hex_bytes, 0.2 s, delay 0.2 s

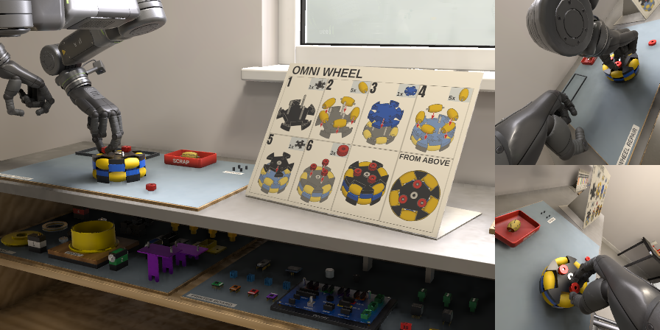R -321 281 1435, 1 100 0, 86 0 -51, 13, tips 14 32 123, 24 60 125, 6 61 124, -10 42 57, -22 41 51. L -515 226 1517, 0 100 0, -85 0 -53, 14, tips 17 -27 106, 17 -67 108, 6 -44 74, -10 -40 66, -21 -39 60. Base. Camera 361, 0 22 98, 100 1 0

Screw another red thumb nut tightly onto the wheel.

7FC803803807807D4BFFB7FC8177F58007DF7F57FA7F27FC800800800800800800800800800800800800DC0800800800800800800800800800800800800800800800800800800
